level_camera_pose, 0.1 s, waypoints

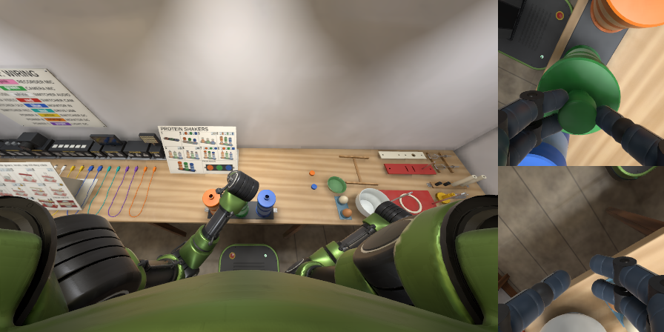R 518 759 96, 0 100 1, -88 -1 48, 16, tips 0 -17 145, 12 16 147, -12 16 147. L -47 691 260, -1 100 -3, -38 3 92, 21, tips 0 19 143, 12 -19 145, -12 -20 146. Base. Camera 924, 0 86 51, 100 0 0
R630690274500600501412499548016t500500500i500500500m500500500 L488673315499600497462503592021t500500500i500500500m500500500 B500500500

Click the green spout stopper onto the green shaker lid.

R630690274499600500412499548016t500499501m500501500 L488670315499600497462502593006t500470485i500524490m500526489
